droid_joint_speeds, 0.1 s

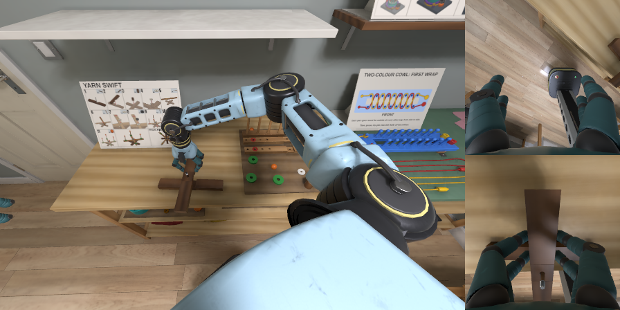R joints 91 31 -107 88 -88 74 4, 506 -127 71, 0 0 -100, -60 -80 0, 34, tips 19 -25 130, 19 25 131, -19 24 131, -19 -25 131. L joints 114 63 -98 98 -77 102 -54, 467 313 282, 0 0 -100, 0 -100 0, 112, tips 19 66 131, 19 -66 131, -19 -66 131, -19 66 131. Torso joints 690. Base. Head -37 51. Camera 115 -45 584, 51 -38 -78, -60 -80 0

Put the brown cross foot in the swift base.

[-0.10, 0.00, -0.04, -0.01, -0.08, -0.10, 0.02, 0.83, 0.000, 0.000, 0.000, 0.000, 0.000, 0.000, 0.000, 0.000, 0.000, 0.000, 0.000, 0.000, 0.00, 0.00, 0.00, 0.01, 0.00, 0.00, 0.00, 0.00, 0.000, 0.000, 0.000, 0.000, 0.000, 0.000, 0.000, 0.000, 0.000, 0.000, 0.000, 0.000, 0.000, 0.000, 0.000, 0.00, 0.00, 0.00]
